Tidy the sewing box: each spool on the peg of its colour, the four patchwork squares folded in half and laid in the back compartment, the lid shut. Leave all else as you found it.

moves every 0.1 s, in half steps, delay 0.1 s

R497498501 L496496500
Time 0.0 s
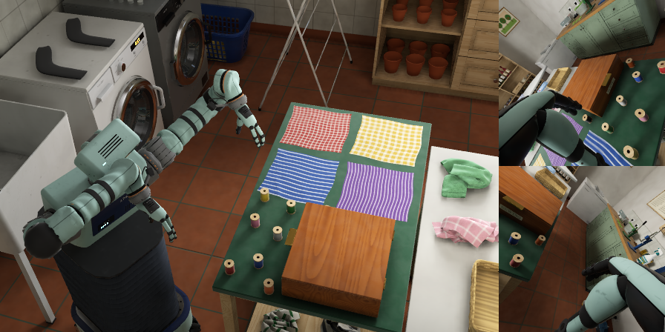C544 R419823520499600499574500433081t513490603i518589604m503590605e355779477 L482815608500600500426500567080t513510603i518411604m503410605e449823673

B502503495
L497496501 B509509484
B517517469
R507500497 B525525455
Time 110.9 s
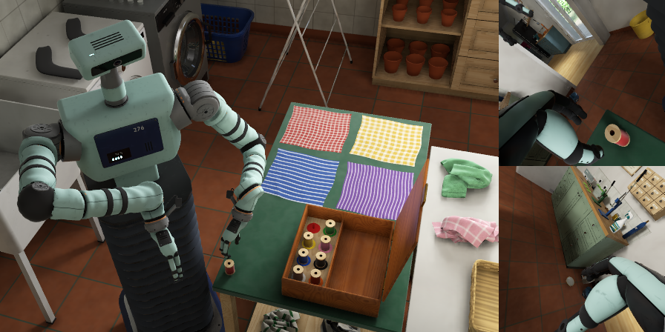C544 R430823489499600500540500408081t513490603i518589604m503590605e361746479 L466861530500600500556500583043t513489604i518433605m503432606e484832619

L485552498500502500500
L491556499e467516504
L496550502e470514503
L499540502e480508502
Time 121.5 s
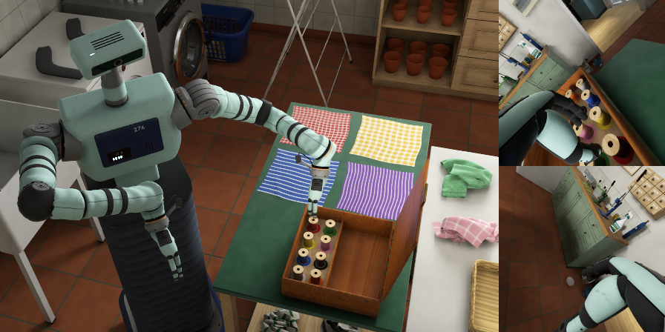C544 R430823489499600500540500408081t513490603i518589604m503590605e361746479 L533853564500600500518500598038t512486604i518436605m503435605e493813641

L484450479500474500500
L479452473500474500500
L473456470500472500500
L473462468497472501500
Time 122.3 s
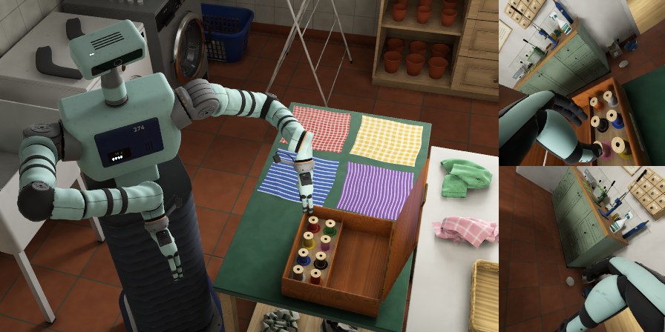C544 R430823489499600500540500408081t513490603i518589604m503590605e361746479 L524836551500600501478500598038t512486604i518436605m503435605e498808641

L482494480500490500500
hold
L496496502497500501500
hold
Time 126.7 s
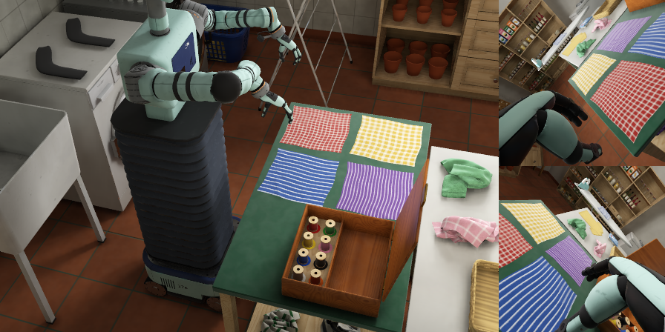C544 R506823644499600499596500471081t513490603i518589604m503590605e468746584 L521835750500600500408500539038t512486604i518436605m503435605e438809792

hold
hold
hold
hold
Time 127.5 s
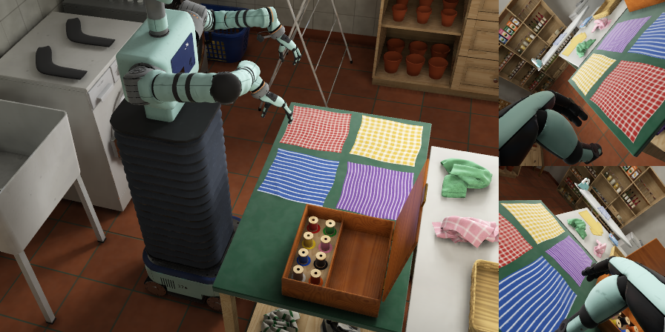C544 R506823644500600499596500471081t513490603i518589604m503590605e468746585 L521835749500600500408500539038t512486604i518436605m503435605e438809792

R510530467500502500500t500511501i500489501m500489500
R516536458t500511501i500488501m500488500
R516540454501502498500t500513500i500488500m500488500
R515544451501502498500t500511500i500489500m500488500
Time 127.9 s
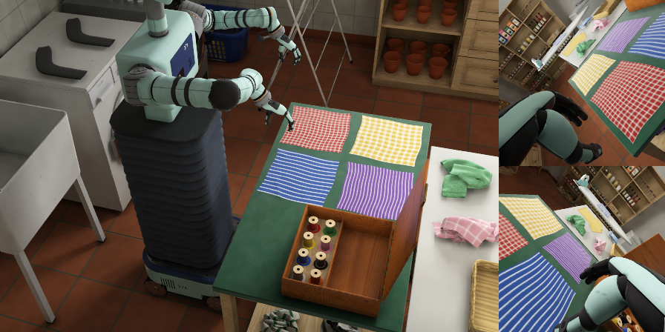C544 R508829637499600499595500470068t513499605i518579606m503580605e467750581 L521835749500600500408500539038t512486604i518436605m503435605e438809792

R516546449501502498500t500512500i500489500m500488500
R517546447501504498500t500510500i500495500m500496500
R516546446t500501500i500499500m500499500
R516546449500502500500t500501500i500498500m500499500
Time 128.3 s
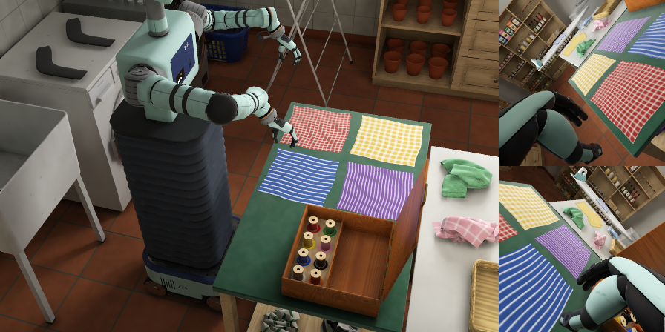C544 R513840626500600500595500468043t513512605i518567606m503567605e465758574 L521835749500600500408500539038t512486604i518436605m503435605e438809792

R517542452t501514498i500488498m500493499
R514538457501502498500t500501500i500498500m500498500
R511532462t500499500m500499500
R504518477
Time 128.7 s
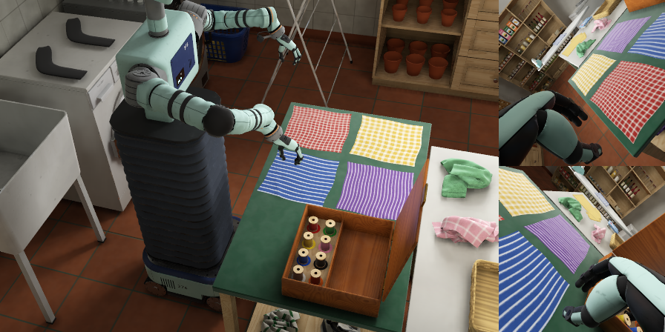C544 R517850616500600500594500467030t513519604i518560605m503564605e462765570 L521835749500600500408500539038t512486604i518436605m503435605e438809792

hold
hold
R498496499
hold
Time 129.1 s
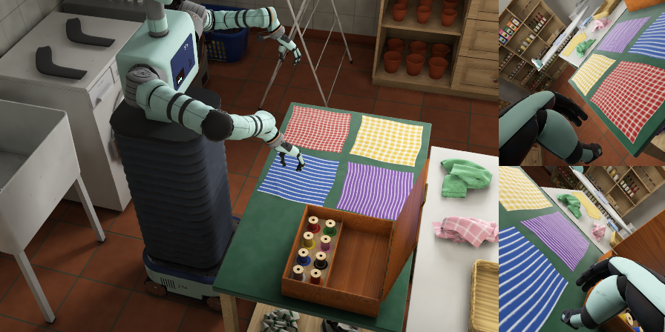C544 R517852613500600500594500467039t513514605i518565606m503565605e461767568 L521835749500600500408500539038t512486604i518436605m503435605e438809792

L500500493497500501500
L505504475495500501500
L511512453491498504500
L518520431486498508500
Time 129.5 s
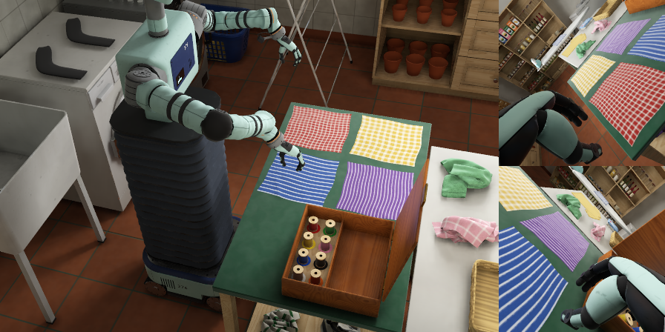C544 R517852613500600500594500467039t513514605i518565606m503565605e461767568 L521836746499600498408500539038t512486604i518436605m503435605e439810792

L522522408482498510500e560520473
L522524385481498512500e574518465
L520524365483500513500e585516455
L515520353486502512500e594510444
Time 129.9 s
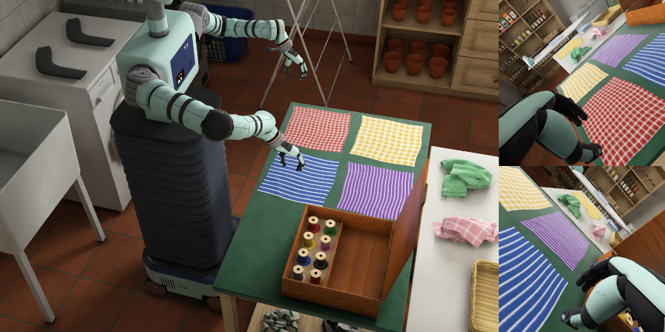C544 R518852613500600500594500467039t513514605i518565606m503565605e461767568 L526842726491599486407497537038t512486604i518436605m503435605e452814786

L508518346488502512500e600500438
L500516344493502512500e604488431
L494514354499504509500e602476426
L489512370505504503500e598462425
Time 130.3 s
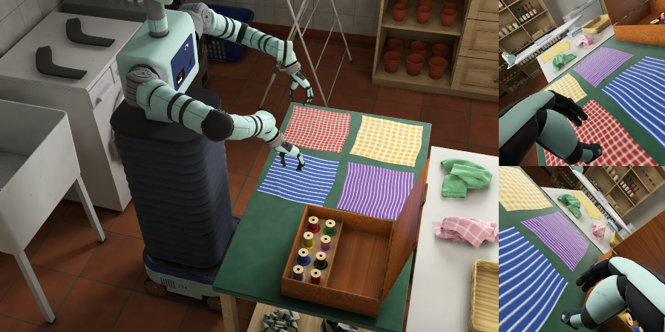C544 R518852613500600500594500467039t513514605i518565606m503565605e461767568 L528847692481596479408490539038t512486604i518436605m503435605e474814772

L489512389509502496500e591450426
L495512411511498493500e581442427
L501510436513496489500e569436431
L510508455515496486500e557434439
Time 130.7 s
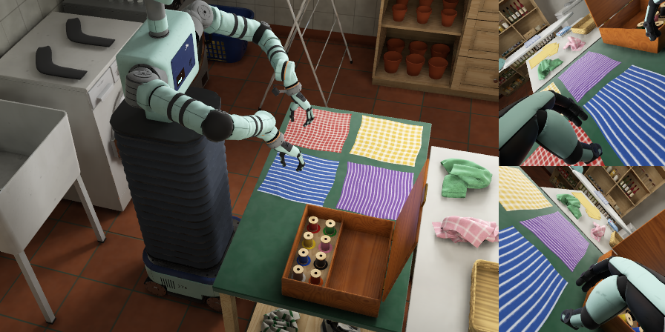C544 R518852613500600500594500467039t513514605i518565606m503565605e461767568 L527851668481597486409488539038t512486604i518436605m503435605e494804755

L516504472515496483500e546436446
L520498486513496482500e535442456
L522494494509496485500e526452464
L520494498507498488500e517464475
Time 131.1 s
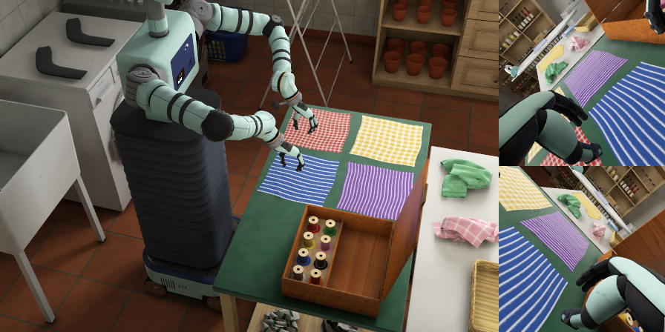C544 R518853613500600501594500467039t513514605i518565606m503565605e461767568 L531853661494600497407495535038t512486604i518436605m503435605e505790744

L512494500504498493500e510478483
Le504490493
L499496502501500498500
hold
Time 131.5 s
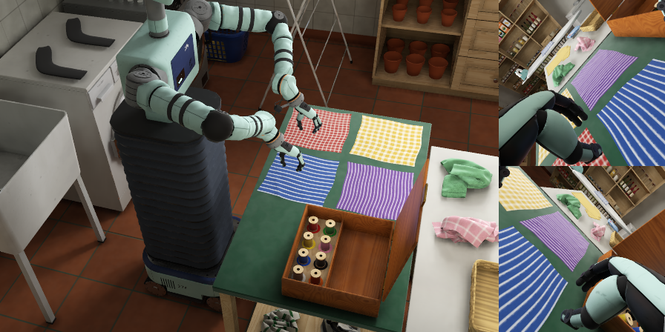C544 R518852613500600501594500467039t513514605i518565606m503565605e461767568 L535852661499600500406499534038t512486604i518436605m503435605e507784740

L498498499
hold
L497496501
R497496501
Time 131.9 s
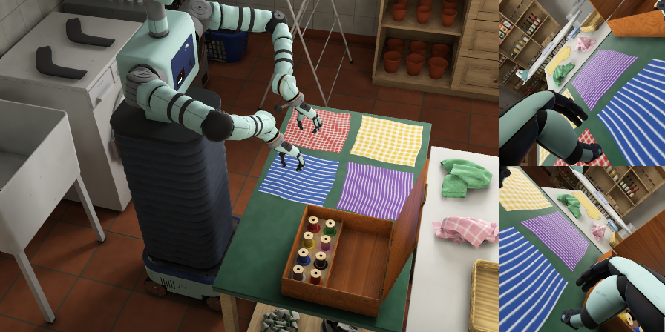C544 R518852613500600501594500467039t513514605i518565606m503565605e461767568 L535852661500600500406500534038t512486604i518436605m503435605e507784740

Re501506498 Le502504501
hold
R499496502e502508497 Le503508502
Re502506497 L498494499e505508503
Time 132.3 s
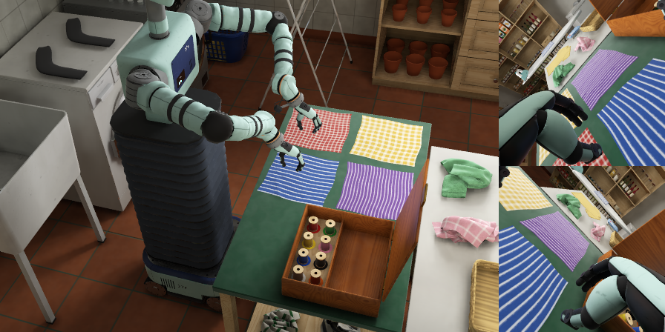C544 R518852613500600500594500467039t513514605i518565606m503565605e461767568 L535852661500600500406500534038t512486604i518436605m503435605e508785740

Re503510495 Le508512502
R498494499e501508494 Le508510502
Re501508494 Le507512504
Re501508494 L497494501e507512504
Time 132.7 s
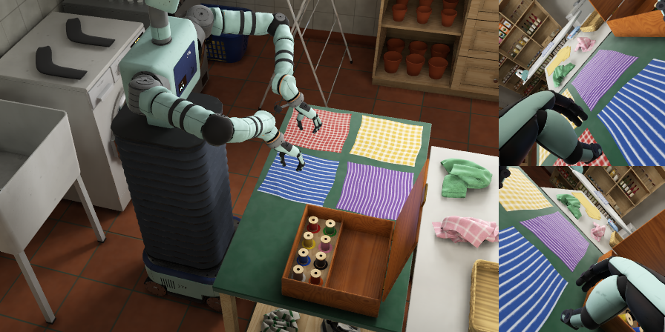C544 R518852613500600501594500467039t513514605i518565606m503565605e461769567 L535852661500600500406500534038t512486604i518436605m503435605e509787741

Re501512494 Le510514503
Re501512494 Le511514504
Re502512492 Le512516503
Re502514492 L498494499e512516503
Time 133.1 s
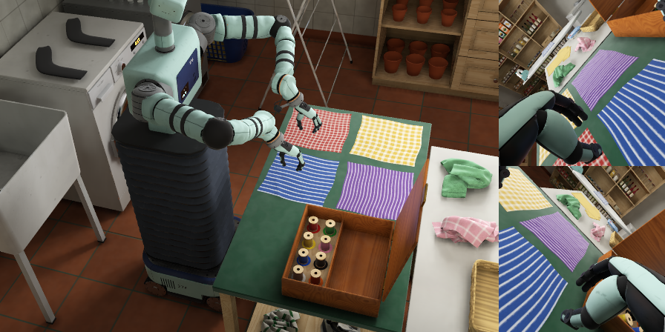C544 R518852613501600501594500467039t513514605i518565606m503565605e461771565 L535852661500600500406500534038t512486604i518436605m503435605e511790742

R498494499e501514491 Le512518503
Re501514491 Le512518503
Re502518492 L497496501500500500500e512518503
Re502518492 Le512518503
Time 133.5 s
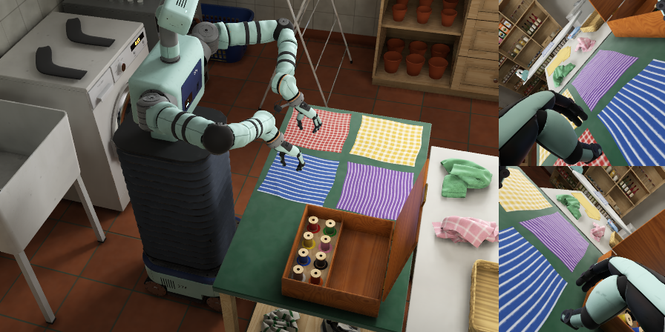C544 R518852613500600501594500467039t513514605i518565606m503565605e461774563 L535852661500600500406500534038t512486604i518436605m503435605e514794743

Re501518494 Le513518501
Re502520492 Le513518501
Re502520492 Le513520501
Re501520494 Le512520500
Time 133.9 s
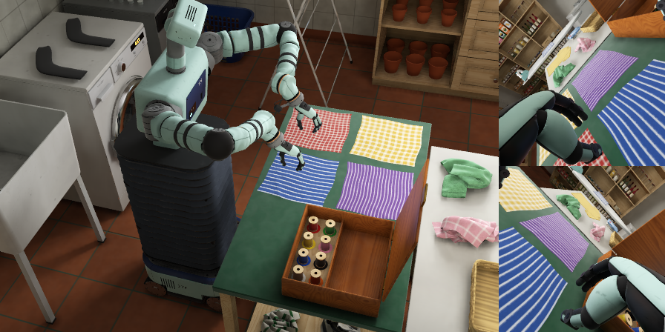C544 R518852613500600501594500467039t513514605i518565606m503565605e461778561 L535852661500600500406500534038t512486604i518436605m503435605e516798743

Re503520495 L497496501500500500500e512516500
Re503522495 Le513518498
Re504526493 Le513522498
Re503524495 Le511518497
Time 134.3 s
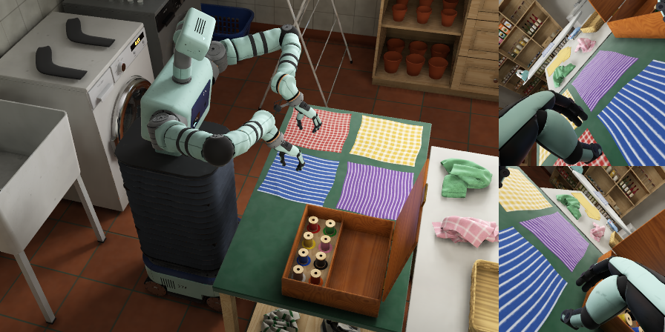C544 R517852613500600501594500467039t513514605i518565606m503565605e461782559 L535852661500600500406500534038t512486604i518436605m503435605e519802744

Re503522495 Le511516497
R497498501e503524495 Le511520497
Re505524496 L497498501e511520497
Re505522496 Le511516497
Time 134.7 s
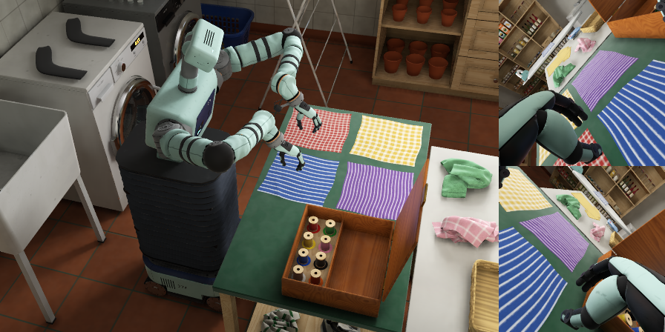C544 R518852613501600501594500467039t513514605i518565606m503565605e461786557 L535852661500600500406500534038t512486604i518436605m503435605e521806744

R497500501e505524496 Le512518495
Re505526496 L498498499e512520495
Re505526496 L498498499e512520495
Re504522498 Le509516496
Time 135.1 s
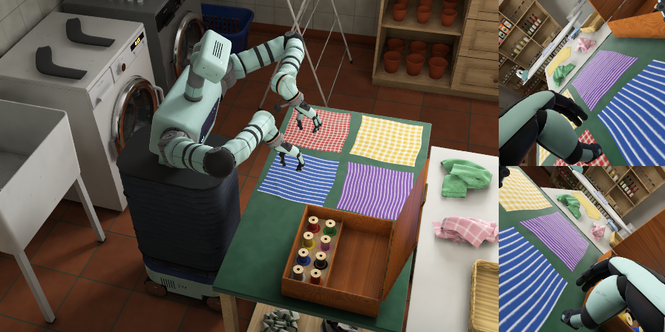C544 R517852613500600501594500467039t513514605i518565606m503565605e461791555 L535852661500600500406500534038t512486604i518436605m503435605e523809743

L497500501
R497498501e505512499 Le507510497
R497500501e507512500 Le507510497
Re507512500 Le507512497
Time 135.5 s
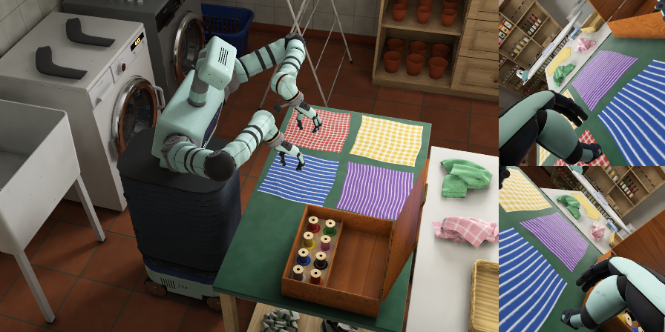C544 R517852613500600501594500467039t513514605i518565606m503565605e461794555 L535852661500600500406500534038t512486604i518436605m503435605e524811743

R500500500e503506502 Le504506498
Re503506502
hold
hold
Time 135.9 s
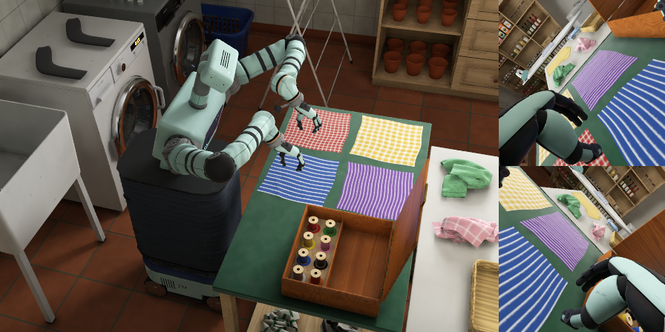C544 R518852613500600501594500466039t513514605i518565606m503565605e461795555 L535852661500600500406500534038t512486604i518436605m503435605e525812743

hold
R496522500500502500500 L497522498
R497546498 L498546496
R498558496 L499558495
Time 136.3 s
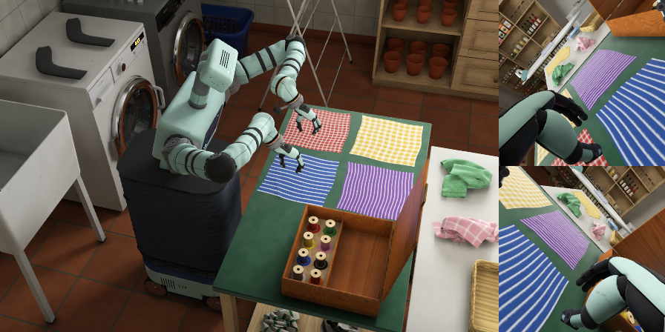C544 R517856613500600500594500466039t513513605i518565606m503565605e461796555 L534856660500600500406500534038t512486604i518436605m503435605e525813743

R495562497499502502500 L498562496500502500500
R494564499 L497564498
R496566500 L497566498500502500500
R498564499 L498566499
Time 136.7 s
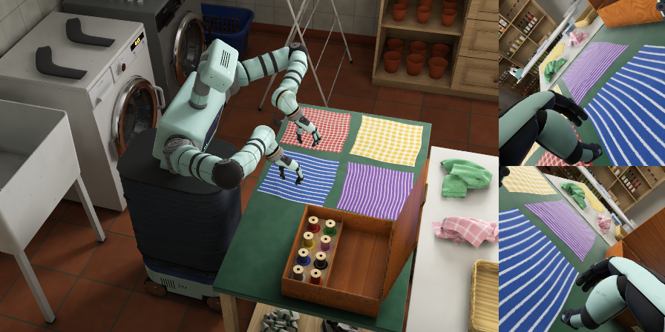C544 R517870612500600500594500465039t513513605i518565606m503565605e466802554 L535870659500600500406500535038t512486604i518436605m503435605e527821741

R498562499500502500500 L498564499
R497554501 L497552501
R497542501 L497542501
R497526501 L497526501
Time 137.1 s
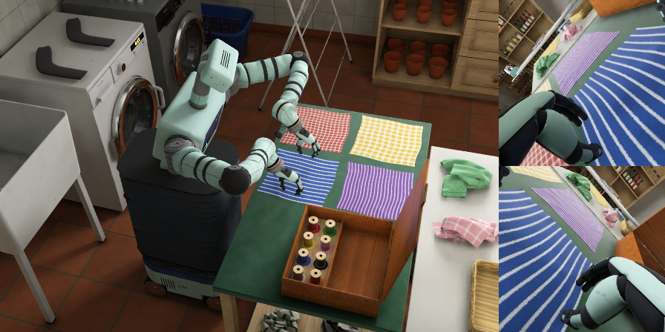C544 R517884612499600500593501464039t513513605i518565606m503565605e471810555 L535883659500600500406500535038t512486604i518436605m503435605e529831741

R497512501 L497512501
hold
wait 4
R497496501 L499498502
hold
